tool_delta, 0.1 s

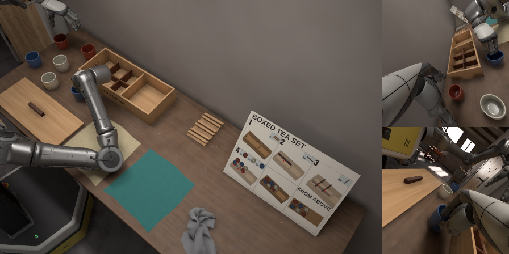R -522 1234 1047, -17 98 12, -82 -20 53, 1, tips 17 41 134, 25 59 135, 6 57 136, -11 44 62. L -621 1097 1328, 1 100 0, -99 1 15, 104, tips 9 10 133, 25 -112 135, 6 -113 135, -11 -113 131. Base. Camera 1300, -2 83 56, 100 2 0

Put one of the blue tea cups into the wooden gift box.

R501499495500501500499t501517493i498492497m500490494r500500499 L501498499500500500500 B500500499
